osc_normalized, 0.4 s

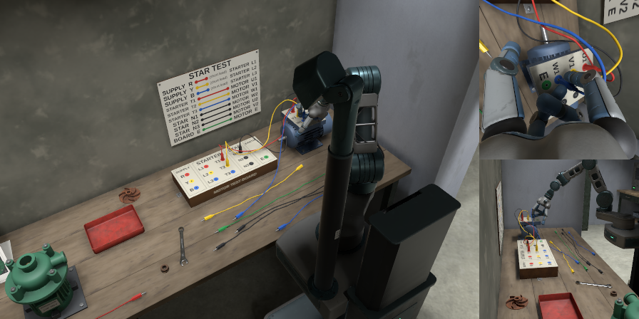R 615 -275 932, 54 4 -84, 49 -83 28, 54, tips 0 -96 156, 26 0 161, 0 -23 98, 6 0 141. Base. Camera -532 624 2006, 67 -32 -67, -49 -87 -7

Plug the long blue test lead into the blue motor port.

[0.002, -0.012, -0.010, 0.000, -0.003, 0.194, 0.33, 0.000, 0.000, 0.000, 0.000, 0.000, 0.000, 0.000, 0.000, 0.000, 0.000, 0.000, 0.000, 0.000, 0.000, 0.000]
